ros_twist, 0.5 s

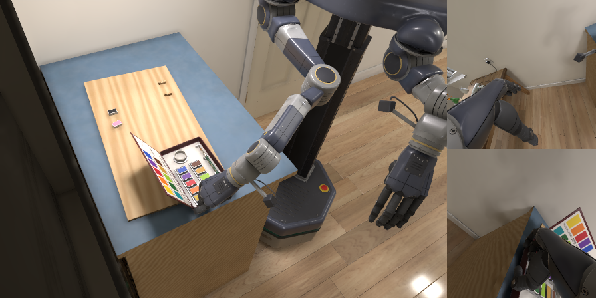R 639 -88 15, -12 -23 -97, 89 -47 0, 28, tips 16 17 107, 16 77 108, 6 43 74, -10 40 66, -21 39 59. L 538 282 247, 0 0 -100, -100 0 0, 96, tips 15 12 123, 21 -106 124, 4 -106 125, -13 -107 122, -28 -104 102. Base. Camera 1093 145 877, -58 -28 -76, -51 86 8

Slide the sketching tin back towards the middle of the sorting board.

right_twist: {linear: {x: -0.030, y: -0.055, z: 0.000}, angular: {x: 0.00, y: 0.00, z: 0.00}}
right_gripper: {position: 0.028}
right_thumb: {thumb_x: 0.000, thumb_y: 0.000, thumb_z: 0.000}
right_index: {index_x: 0.000, index_y: 0.000, index_z: 0.000}
right_middle: {middle_x: 0.000, middle_y: 0.000, middle_z: 0.000}
right_ring: {ring_x: 0.000, ring_y: 0.000, ring_z: 0.000}
right_little: {little_x: 0.000, little_y: 0.000, little_z: 0.000}
left_twist: {linear: {x: 0.000, y: 0.000, z: 0.000}, angular: {x: 0.00, y: 0.00, z: 0.00}}
left_gripper: {position: 0.096}
left_thumb: {thumb_x: 0.000, thumb_y: 0.000, thumb_z: 0.000}
left_index: {index_x: 0.000, index_y: 0.000, index_z: 0.000}
left_middle: {middle_x: 0.000, middle_y: 0.000, middle_z: 0.000}
left_ring: {ring_x: 0.000, ring_y: 0.000, ring_z: 0.000}
left_little: {little_x: 0.000, little_y: 0.000, little_z: 0.000}
cmd_vel: {linear: {x: 0.000, y: 0.000}, angular: {z: 0.000}}
